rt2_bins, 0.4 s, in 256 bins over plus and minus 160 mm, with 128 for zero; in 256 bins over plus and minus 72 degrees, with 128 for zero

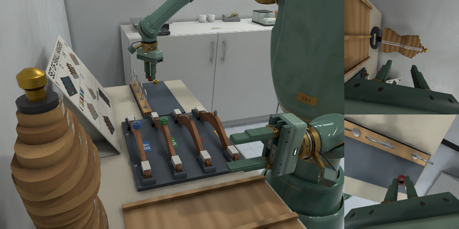R 273 -624 58, 0 0 -100, 24 -97 0, 21. L 540 78 189, 93 -36 0, 0 1 100, 52. Base. Camera 869 322 487, -53 -70 -49, -80 60 0

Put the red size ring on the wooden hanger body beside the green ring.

0 152 205 147 128 127 151 228 128 128 128 128 128 128 134 128 128 128
